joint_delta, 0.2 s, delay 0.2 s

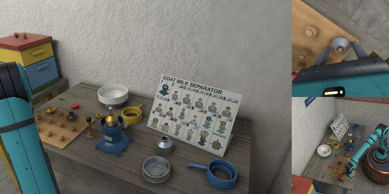R joints -58 21 97 0 62 13, 470 644 24, 0 0 -100, -71 71 0, 74. Camera -103 -332 724, 79 35 -50, 41 -91 0

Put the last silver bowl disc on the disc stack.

R500501500500501500473
